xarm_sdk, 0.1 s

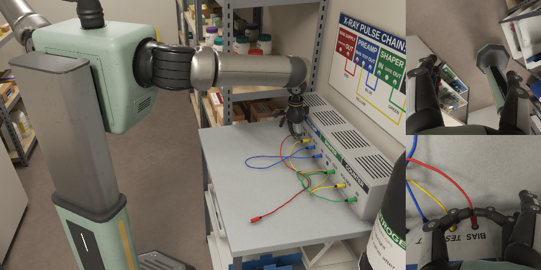R 611 -443 53, 6 -3 -100, 80 60 3, 1, tips 0 -12 129, 23 87 140, 0 7 131, -23 87 141. L 373 357 327, 0 0 -100, 0 -100 0, 126, tips 0 76 145, 23 -74 147, 0 -74 147, -23 -74 147. Camera -592 -688 819, 73 42 -54, 47 -88 -4
right.set_servo_cartesian([610.6, -442.6, 52.5, 178.0, 3.4, 127.1])
right.set_gripper_position(9)
right.move_thumb(0.0, -12.2, 129.5)
right.move_index(23.0, 86.9, 140.3)
right.move_middle(0.0, 6.8, 130.8)
right.move_ring(-23.0, 86.8, 140.5)
left.set_servo_cartesian([372.9, 357.2, 326.9, 179.9, 0.1, 0.0])
left.set_gripper_position(850)
left.move_thumb(0.0, 75.8, 144.9)
left.move_index(23.0, -74.1, 146.5)
left.move_middle(0.0, -74.1, 146.5)
left.move_ring(-23.0, -74.1, 146.5)

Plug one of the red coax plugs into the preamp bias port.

right.set_servo_cartesian([613.5, -446.8, 48.5, 178.1, 3.4, 127.1])
right.set_gripper_position(0)
right.move_thumb(0.0, -8.9, 127.9)
right.move_index(23.0, 87.6, 139.5)
right.move_middle(0.0, 2.4, 128.4)
right.move_ring(-23.0, 88.4, 139.7)
left.set_servo_cartesian([372.9, 357.0, 326.9, 179.9, 0.1, 0.0])
